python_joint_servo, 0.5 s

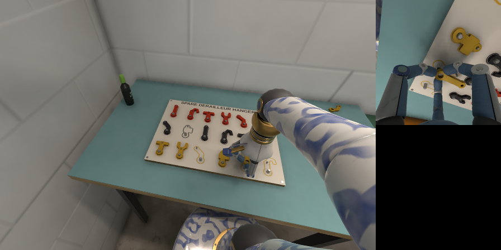R joints -2 -19 -9 135 -4 64 7, 291 -40 1017, 1 -1 -100, 98 -21 1, 16, tips 0 -12 131, 17 9 131, -15 8 131. Torso joints 486. Base. Camera 19 150 1509, 67 0 -74, -1 -100 0
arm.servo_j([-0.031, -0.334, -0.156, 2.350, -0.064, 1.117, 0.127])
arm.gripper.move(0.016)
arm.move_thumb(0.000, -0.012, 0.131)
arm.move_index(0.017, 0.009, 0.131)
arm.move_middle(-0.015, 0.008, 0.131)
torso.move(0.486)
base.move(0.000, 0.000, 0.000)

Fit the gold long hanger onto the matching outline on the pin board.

arm.servo_j([-0.031, -0.328, -0.159, 2.354, -0.059, 1.111, 0.123])
arm.gripper.move(0.001)
arm.move_thumb(0.000, -0.006, 0.127)
arm.move_index(0.003, 0.003, 0.123)
arm.move_middle(-0.002, 0.005, 0.124)
